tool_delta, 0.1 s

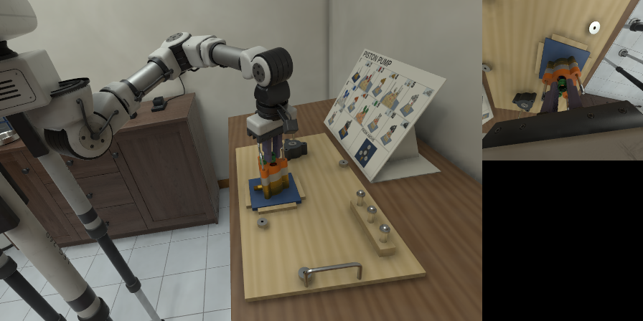R 19 353 588, -9 98 15, -84 0 -54, 17. Base. Camera 504, -9 52 85, 99 17 0

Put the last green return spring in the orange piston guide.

R500500504500500500494 B500500500
